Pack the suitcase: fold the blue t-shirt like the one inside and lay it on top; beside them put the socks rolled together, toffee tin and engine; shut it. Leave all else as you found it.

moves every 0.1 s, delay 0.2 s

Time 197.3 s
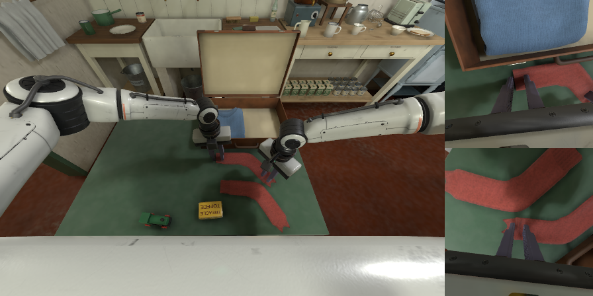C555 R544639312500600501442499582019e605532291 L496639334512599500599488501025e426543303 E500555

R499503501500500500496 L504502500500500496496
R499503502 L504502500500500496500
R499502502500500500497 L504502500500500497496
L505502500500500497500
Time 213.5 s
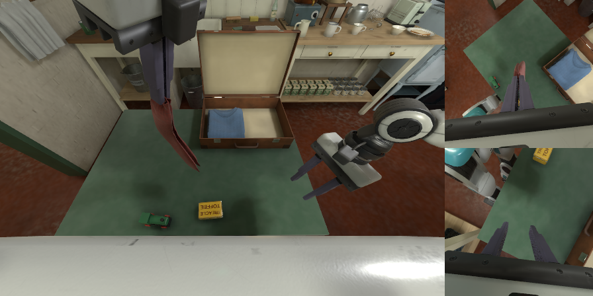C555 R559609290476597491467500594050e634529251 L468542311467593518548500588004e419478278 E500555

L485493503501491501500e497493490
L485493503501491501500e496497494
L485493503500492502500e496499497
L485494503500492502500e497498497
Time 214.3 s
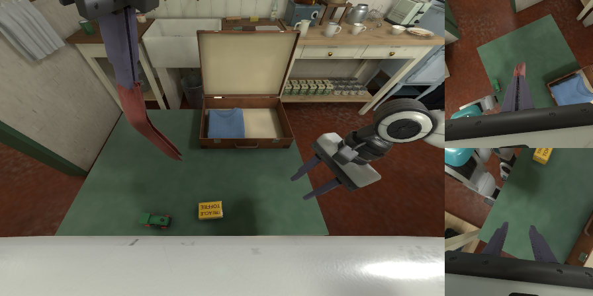C555 R559610290476597491467500594050e634529251 L457537313461591511527500596004e416474272 E500555

L500500500
hold
hold
hold
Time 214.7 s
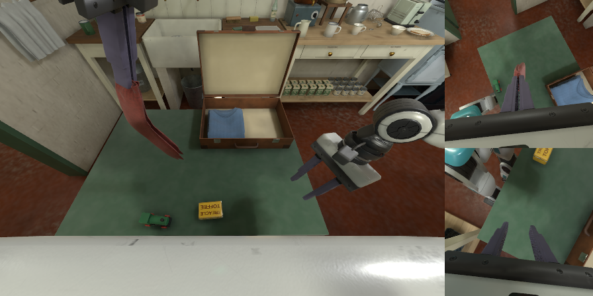C555 R559610290476597491467500594050e634529251 L457537313460591511527500596004e417473272 E500555

hold
hold
hold
hold
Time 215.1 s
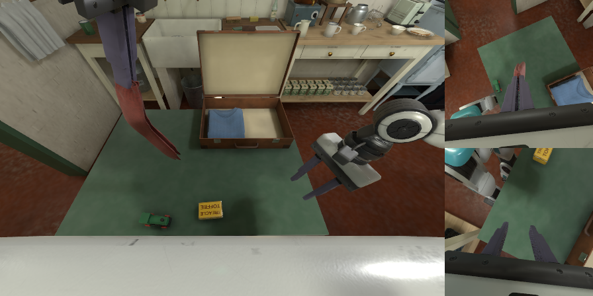C555 R559610290476597491467500594050e634529251 L457537313460591511527500596004e417473272 E500555

hold
hold
R501501502501499500500
R502502504503498499500
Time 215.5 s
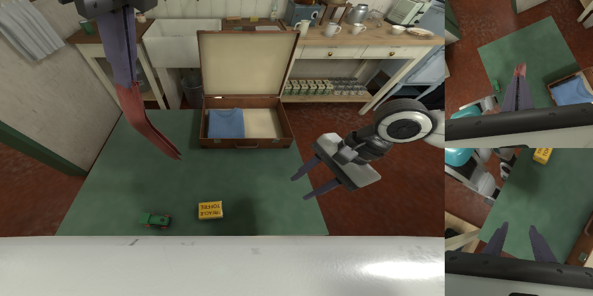C555 R559610290476597491467500594050e634529251 L457537313460591511527500596004e417473272 E500555

R502503507504498498500
R503504510505497498500
R504504514507496498500
R504505517508494497500
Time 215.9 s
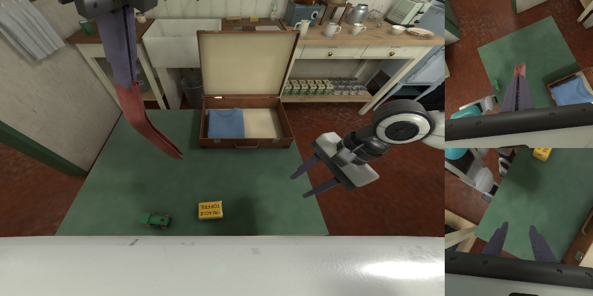C555 R560611293478597496463496593050e634529252 L457537313460591511527500596004e417473272 E500555

R504505520510493496500
R504504522511492496500
R504503525513491495500
R504503528514490495500
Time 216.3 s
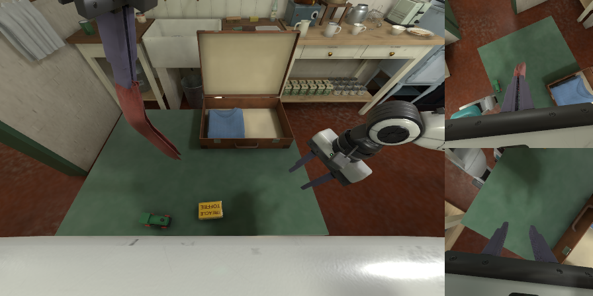C555 R562613303484598510452483586050e633530254 L457537313460591511527500596004e417473272 E500555

R502501530515488494500
R500499532516487494500
R498497534518486493500
R496494535519484493500
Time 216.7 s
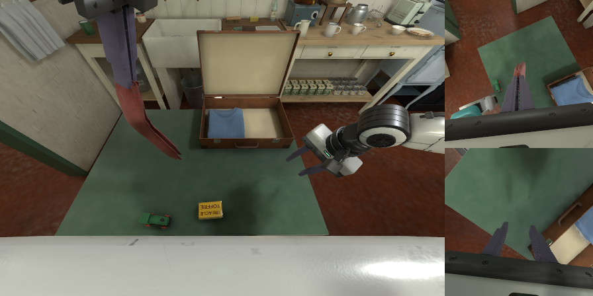C555 R563613314488596527437472572050e632530257 L457537313460591511527500596004e417473272 E500555

R492491535519483493500
R489488536520482492500
R485486535521481491500e496508508 Le501500500
R481483533522480491500
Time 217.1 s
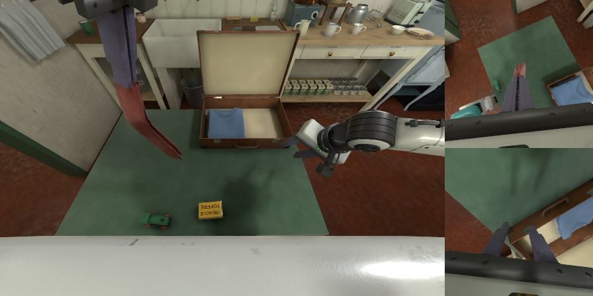C555 R560610330489585551418463543050e630531261 L457537313460591511527500596004e417473272 E500555

R477479530523478491500
R473476527524477490500
R469474524525477489500
R465472520525477488500
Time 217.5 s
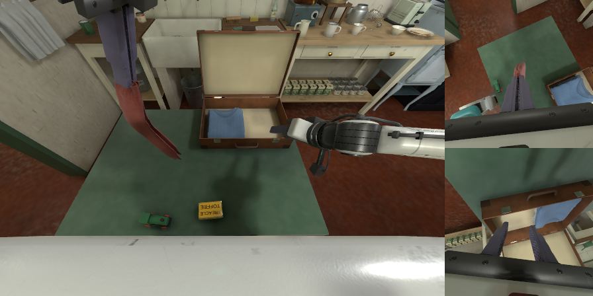C555 R548600345478563574404471496050e628534264 L457537313460591511527500596004e417473271 E500555

R463470515526477487500e495510508
R462470509527476486500
R462470504528476485500
R461471499529477485500
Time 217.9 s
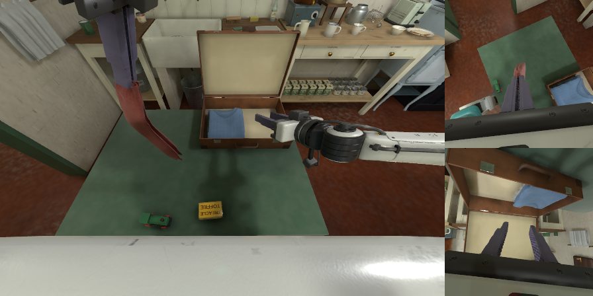C555 R534589350462541583409497460050e626538269 L457538313460591511527500596004e417473272 E500555

R461473494530477484500e496513504
R461476489531478482500e495516504
R463479485532479482500
R465483481533480482500
